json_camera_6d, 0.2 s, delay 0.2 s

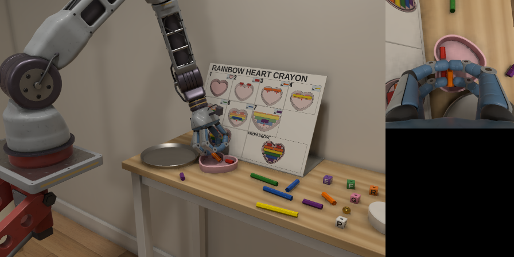R 75 79 1273, 35 94 0, -69 26 -68, 0, tips 18 -8 130, 18 5 130, -18 13 130, -18 -13 130. Base. Camera 535, -3 -94 -33
{"arm": {"position": [0.075, 0.079, 1.273], "rotation": [0.635, -0.234, -0.736, -0.689, 0.259, -0.677], "gripper": 0.000, "thumb": [0.018, -0.008, 0.130], "index": [0.018, 0.005, 0.130], "middle": [-0.018, 0.013, 0.130], "ring": [-0.018, -0.013, 0.130]}, "base": [0.000, 0.000, 0.000]}

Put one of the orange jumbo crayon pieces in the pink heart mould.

{"arm": {"position": [0.075, 0.081, 1.274], "rotation": [0.636, -0.234, -0.736, -0.688, 0.260, -0.677], "gripper": 0.000, "thumb": [0.018, -0.010, 0.130], "index": [0.018, 0.007, 0.129], "middle": [-0.018, 0.012, 0.129], "ring": [-0.018, -0.012, 0.129]}, "base": [0.000, 0.000, 0.000]}
